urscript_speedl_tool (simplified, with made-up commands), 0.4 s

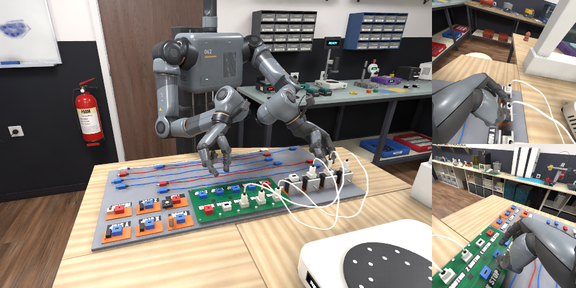R 9 356 617, 29 87 -39, -87 7 -48, 10, tips 17 28 123, 25 65 125, 6 44 75, -13 40 67. L 337 352 666, 20 70 -69, -81 -28 -52, 0, tips 14 -35 123, 24 -58 124, 6 -45 63, -14 -43 56. Base. Camera 444, 0 41 91, 100 1 0

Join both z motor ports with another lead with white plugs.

right: speedl(in_tool([0.000, 0.000, 0.000, 0.00, 0.00, 0.00]), a=5)
right: rq_move(227)
right: set_thumb([0.000, 0.000, 0.000])
right: set_index([0.000, 0.000, 0.000])
right: set_middle([0.000, 0.000, 0.000])
right: set_ring([0.000, 0.000, 0.000])
left: speedl(in_tool([-0.006, -0.002, 0.018, -0.01, 0.00, -0.02]), a=5)
left: rq_move(255)
left: set_thumb([0.000, 0.000, 0.000])
left: set_index([0.000, 0.000, 0.000])
left: set_middle([0.000, 0.000, 0.000])
left: set_ring([0.000, 0.000, 0.000])
set_base([0.000, 0.000, 0.000])
